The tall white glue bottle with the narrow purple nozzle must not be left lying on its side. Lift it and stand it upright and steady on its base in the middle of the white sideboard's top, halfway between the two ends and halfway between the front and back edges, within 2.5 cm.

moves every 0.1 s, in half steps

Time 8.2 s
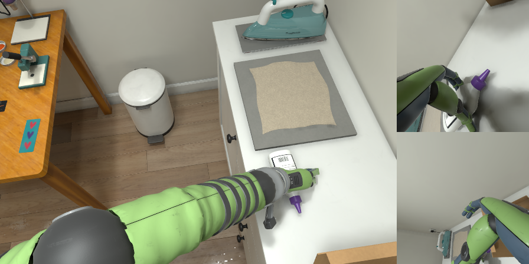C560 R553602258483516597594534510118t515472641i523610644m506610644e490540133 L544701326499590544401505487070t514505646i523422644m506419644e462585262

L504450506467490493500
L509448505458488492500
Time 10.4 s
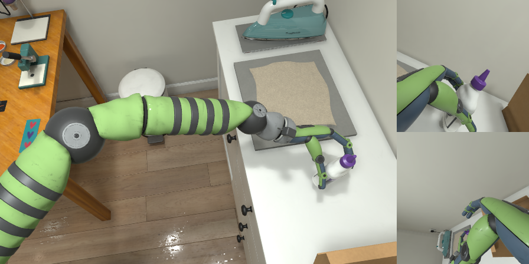C560 R553602258483516597594534510118t515472641i523610644m506610644e490540133 L569680321550555433419503442070t513505646i523421644m506419644e434619318

L510526497480492485500
L503518499487494489500
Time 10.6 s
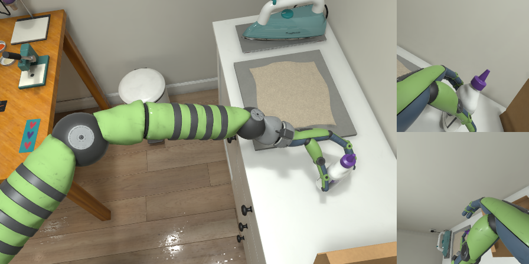C560 R553602258483516597594534510118t515472641i523610644m506610644e490540133 L571682320554548431420503440070t513505646i523421644m506419644e433626319

L501508498
L498500499
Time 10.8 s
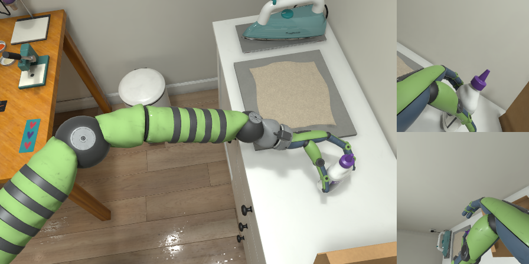C560 R553602258483516597594534510118t515472641i523610644m506610644e490540133 L571683320556545431421503438070t513505646i523421644m506419644e432629320

hold
Lt502475504
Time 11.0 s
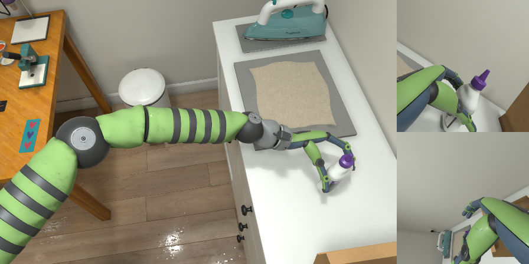C560 R553602258483516597594534510118t515472641i523610644m506610644e490540133 L571683320556545431421503438069t514504646i523422644m506419644e432630320

hold
hold
hold
L499496497
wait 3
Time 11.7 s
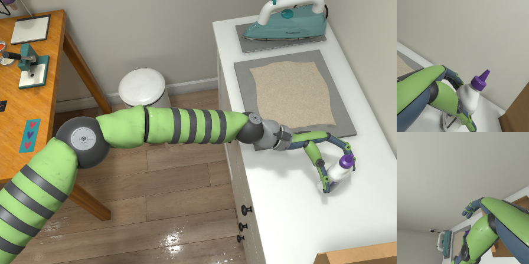C560 R553602258483516597594534510118t515472641i523610644m506610644e490540133 L571683320556545431421503438068t514504646i523422644m506419644e432630320

L499504497502500501500
L499512497504500499500
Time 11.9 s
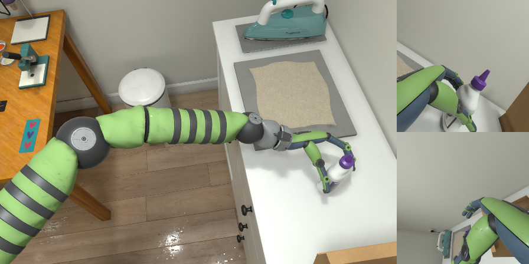C560 R553602258483516597594534510118t515472641i523610644m506610644e490540133 L571684320556545431421503438068t514504646i523422644m506419644e433630320

L499518496506500500500
L501518498
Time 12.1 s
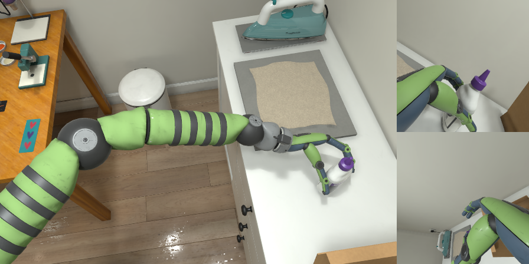C560 R553602258483516597594534510118t515472641i523610644m506610644e490540133 L571686320556547432421504438068t514504646i523422644m506419644e433631320

L500512500
L498508499
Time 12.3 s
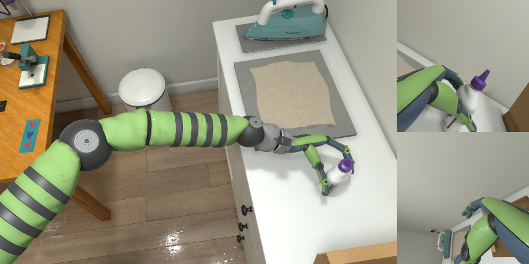C560 R553602258483516597594534510118t515472641i523610644m506610644e490540133 L572687320556547432421505438068t514504646i523422644m506419644e433632320

L498504499
hold
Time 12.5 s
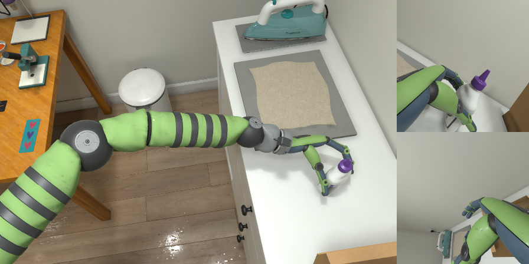C560 R553602258483516597594534510118t515472641i523610644m506610644e490540133 L572687320556547432421505438068t514504646i523422644m506419644e433632320

hold
L498500499t501483503i499516497m500511498
Lt500494501i500506499m500504499
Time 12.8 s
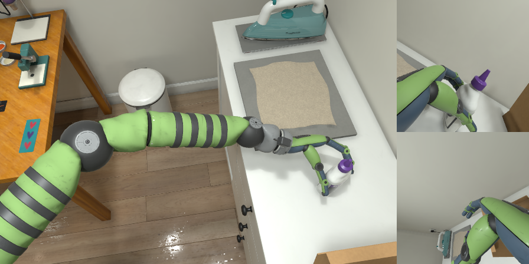C560 R553602258483516597594534510118t515472641i523610644m506610644e490540133 L572688320556547432421505438069t514505646i523422644m506419644e433632320

Lt500500501i500499500m500499500
Lt501494500i500498500
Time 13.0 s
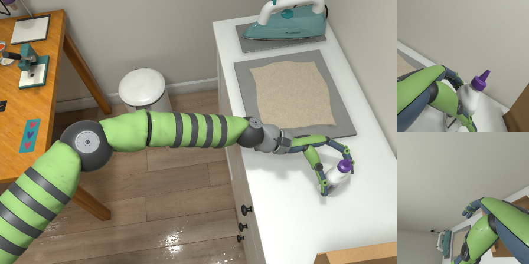C560 R553602258483516597594534510118t515472641i523610644m506610644e490540133 L572688320556547432421505438072t514506646i523420644m506418644e433632320

Lt500500499i499498500m500498500
Lt500498500i499498500m500498500
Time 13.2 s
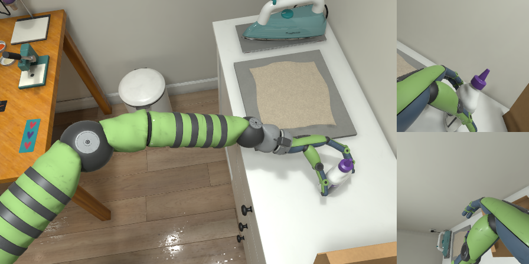C560 R553602258483516597594534510118t515472641i523610644m506610644e490540133 L572688320556547432421505438075t514507645i523418644m506416645e433633320

Lt499510499i500494500m500494500
Lt500512499i500485500m500485499
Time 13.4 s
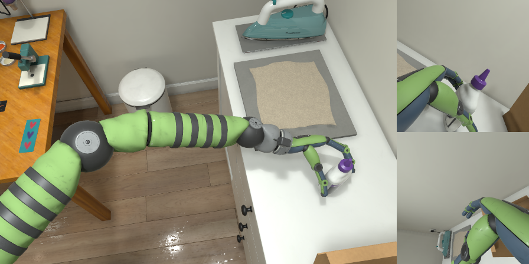C560 R553602258483516597594534510118t515472641i523610644m506610644e490540133 L572688320556547432421505438081t514510645i523415644m506413645e433633320

Lt500517496i500485499m500487499
Lt501508497i500492499m500493499
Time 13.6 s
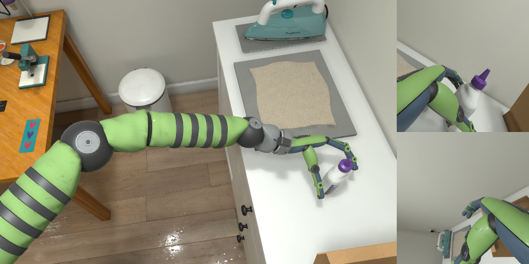C560 R553602258483516597594534510118t515472641i523610644m506610644e490540133 L572688320556547432421505438102t514520643i523403644m506402644e433633319

L496494501t501502499m501500500
L488488511t501497500m500501500
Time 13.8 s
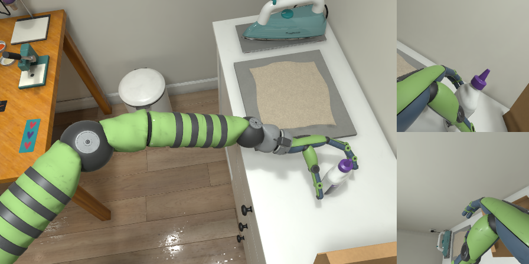C560 R553602258483516597594534510118t515472641i523610644m506610644e490540133 L571688320556547432421505438102t515520644i523403643m506403644e433632320

L476478526t500496500m500501500
L462464542t500497499
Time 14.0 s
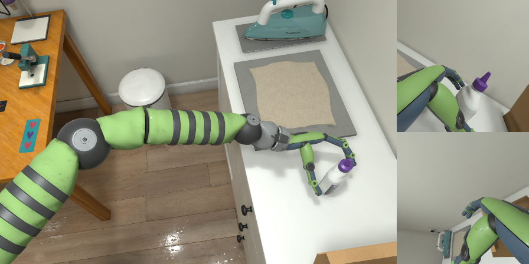C560 R553602258483516597594534510118t515472641i523610644m506610644e490540133 L570686322556547432421505438099t515518643i523403643m506403644e432631320

L454450552t500497500
L447436560
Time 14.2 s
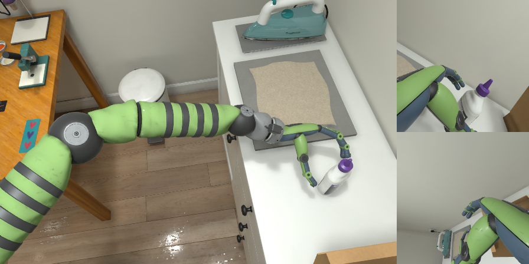C560 R553602258483516597594534510118t515472641i523610644m506610644e490540133 L566682327556547432421505438097t515516643i523403643m506403644e429628322

L447426562
L448424558
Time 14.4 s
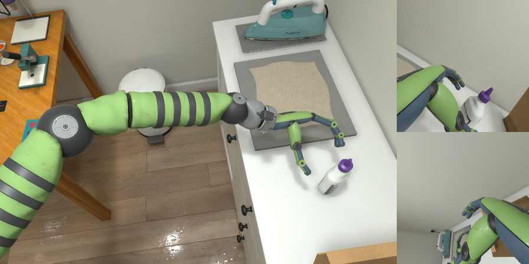C560 R553602258483516597594534510118t515472641i523610644m506610644e490540133 L561676332556547432422505438096t515515643i523403643m506403644e425624324

L454426552
L463434540
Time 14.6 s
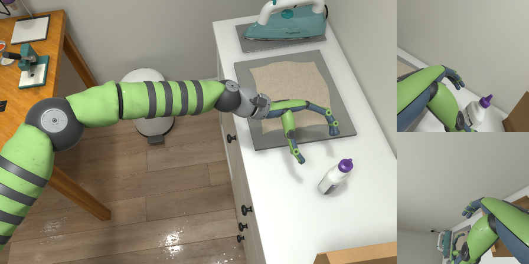C560 R553602258483516597594534510118t515472641i523610644m506610644e490540133 L558669337556547432422505438097t515515643i523403643m506403644e422619325

L470442532
L480462521
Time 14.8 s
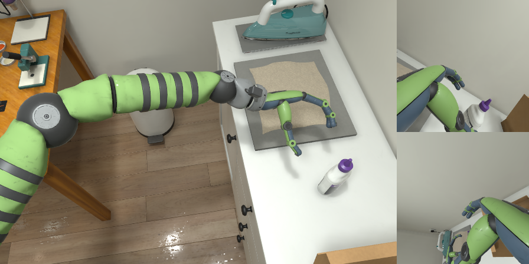C560 R553602258483516597594534510118t515472641i523610644m506610644e490540133 L555665339556547432421505438097t515515643i523403643m506403644e420616325

hold
L495492502
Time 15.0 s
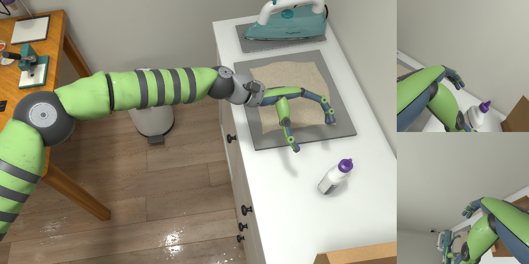C560 R553602258483516597594534510118t515472641i523610644m506610644e490540133 L555664340556547432421505438097t515515643i523403643m506403644e420615325

hold
hold
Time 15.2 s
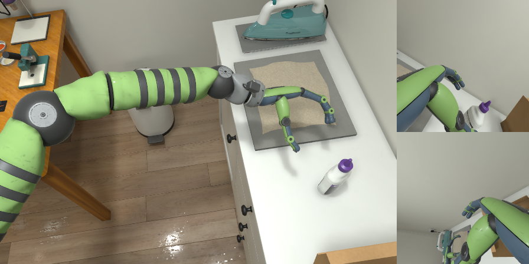C560 R553602258483516597594534510118t515472641i523610644m506610644e490540133 L555664340556547432421505438097t515515643i523403643m506403644e420614325

hold
hold
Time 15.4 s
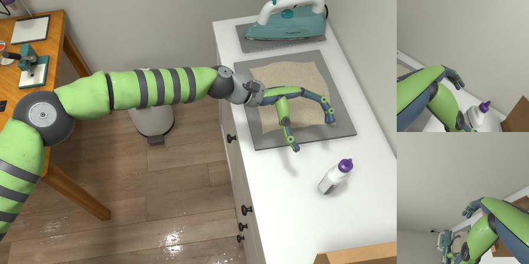C560 R553602258483516597594534510118t515472641i523610644m506610644e490540133 L555664340556547432421505438097t515515643i523403643m506403644e420614325

hold
hold
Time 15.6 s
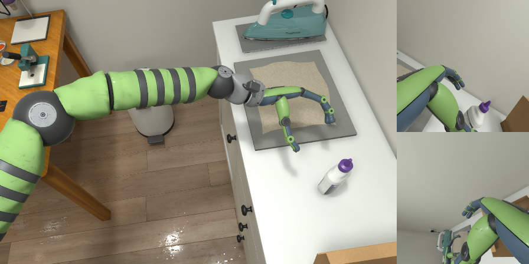C560 R553602258483516597594534510118t515472641i523610644m506610644e490540133 L555664340556547432421505438097t515515643i523403643m506403644e420614325

hold
hold
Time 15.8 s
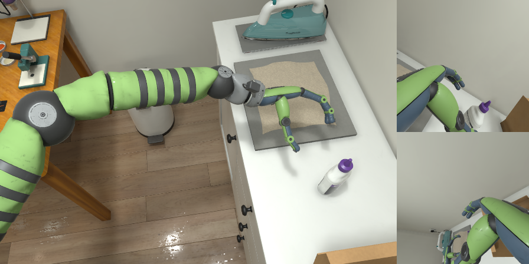C560 R553602258483516597594534510118t515472641i523610644m506610644e490540133 L555664340556547432421505438097t515515643i523403643m506403644e420614325

done
